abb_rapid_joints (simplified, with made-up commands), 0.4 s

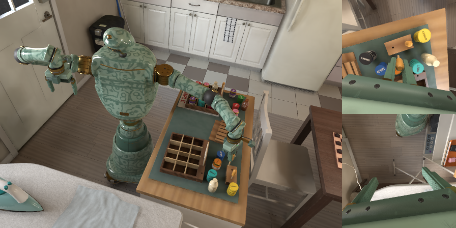R joints 135 56 -89 118 -107 139 -165, 331 -245 337, 0 0 -100, 0 100 0, 110. L joints 80 69 -53 60 108 -121 -101, 482 645 160, 12 14 -98, 79 -61 0, 17. Torso joints 361. Base. Camera 1227 354 1149, -71 -3 -70, -11 99 6
T_ROB_R: MoveAbsJ [134.9,56.3,-88.6,118.1,-106.6,138.8,-164.9], v10, fine, tool0;
T_ROB_R: g_MoveTo 110.0;
T_ROB_L: MoveAbsJ [80.1,68.6,-52.9,59.6,107.8,-120.6,-100.9], v10, fine, tool0;
T_ROB_L: g_MoveTo 16.7;
Set_torso [360.5];
Set_base [0.0,0.0,0.0];

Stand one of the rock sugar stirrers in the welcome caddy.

T_ROB_R: MoveAbsJ [134.8,56.3,-88.6,118.2,-106.6,138.7,-164.8], v10, fine, tool0;
T_ROB_L: MoveAbsJ [83.2,66.3,-58.8,73.8,115.6,-125.7,-81.2], v300, fine, tool0;
T_ROB_L: g_MoveTo 12.8;
